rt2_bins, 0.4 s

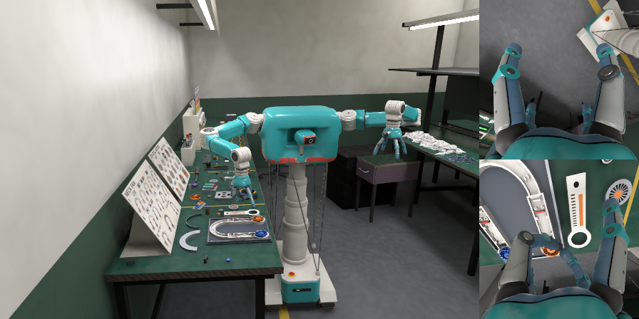R 507 -357 901, 0 0 -100, -58 82 0, 8, tips 0 -10 111, 80 0 120, 0 11 111, -81 0 120. L 394 359 1072, 0 0 -100, 0 -100 0, 126, tips 0 73 123, 73 0 123, 0 -73 123, -73 0 123. Base. Camera 1865 -401 1516, -96 3 -30, 3 100 -2

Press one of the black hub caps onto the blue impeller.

0 156 172 128 128 128 92 255 128 128 128 128 128 128 128 128 128 128 128 128 128 128 128 128 128 128 0 128 128 128 128 128 128 128 128 128 128 128 128 128 128 128
